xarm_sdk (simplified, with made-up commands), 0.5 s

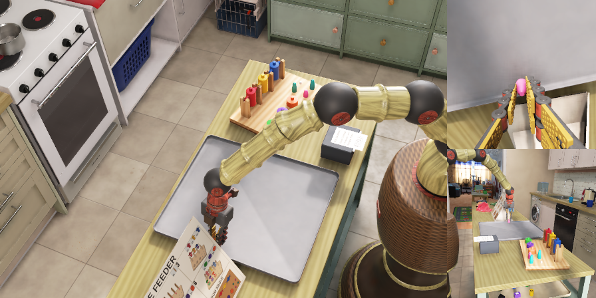R 743 156 50, 9 13 -99, -84 54 0, 15. Base. Camera 557 1012 1580, 9 -63 -77, -100 -6 -7
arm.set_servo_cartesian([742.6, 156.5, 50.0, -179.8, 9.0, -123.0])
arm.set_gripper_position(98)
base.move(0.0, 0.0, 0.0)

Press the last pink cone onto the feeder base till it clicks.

arm.set_servo_cartesian([700.2, 46.7, 84.8, -180.0, 9.0, -152.7])
arm.set_gripper_position(58)
base.move(-0.1, -0.2, 0.0)
